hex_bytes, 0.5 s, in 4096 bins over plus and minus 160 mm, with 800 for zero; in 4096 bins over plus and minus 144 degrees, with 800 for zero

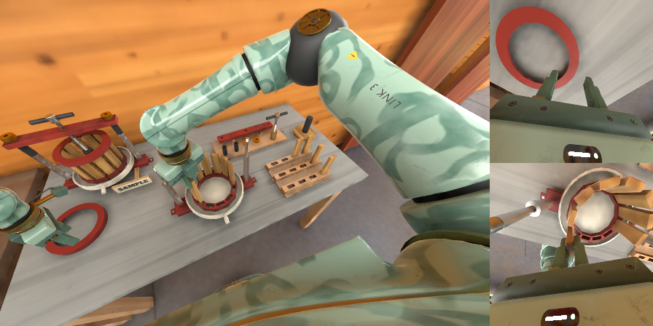R -160 415 258, 0 100 0, 58 0 82, 11. L -539 528 140, 0 100 -1, 81 0 -58, 50. Base. Camera 1390, 0 78 63, 100 0 0

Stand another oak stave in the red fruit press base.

7FF7FE939800800800FFE8008008008008008008BA800800800
